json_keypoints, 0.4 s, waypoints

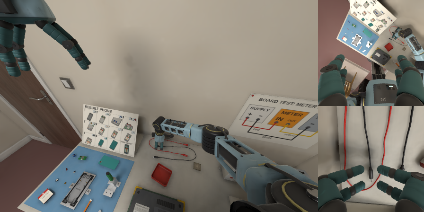R 553 -174 850, -1 -1 -100, -90 44 0, 22, tips 19 -20 109, 19 19 109, -19 19 109, -19 -19 109. L 480 135 1460, -1 -1 -100, 0 -100 1, 112, tips 19 66 131, 19 -66 131, -19 -66 131, -19 66 131. Base. Camera 146 -15 1541, 74 -27 -61, -34 -94 1
{"right": {"points": [554.0, -173.0, 970.3, 572.3, -183.5, 850.3, 534.2, -165.1, 850.3], "thumb": [18.6, -19.5, 109.2], "index": [18.6, 18.9, 108.7], "middle": [-18.6, 19.1, 109.2], "ring": [-18.6, -19.4, 109.0]}, "left": {"points": [481.2, 136.1, 1580.0, 480.5, 69.1, 1460.6, 480.3, 200.8, 1459.4], "thumb": [18.6, 66.1, 131.0], "index": [18.6, -66.1, 131.0], "middle": [-18.6, -66.1, 131.0], "ring": [-18.6, 66.1, 131.0]}, "base": [0.0, 0.0, 0.000]}

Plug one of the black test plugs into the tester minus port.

{"right": {"points": [546.6, -184.7, 972.1, 565.8, -193.8, 852.2, 527.7, -175.3, 852.1], "thumb": [18.6, -20.2, 109.0], "index": [18.6, 18.7, 108.6], "middle": [-18.6, 19.1, 109.3], "ring": [-18.6, -19.3, 109.1]}, "left": {"points": [469.1, 117.2, 1585.2, 469.3, 51.6, 1465.1, 469.2, 183.3, 1465.4]}, "base": [0.9, 2.2, 0.002]}
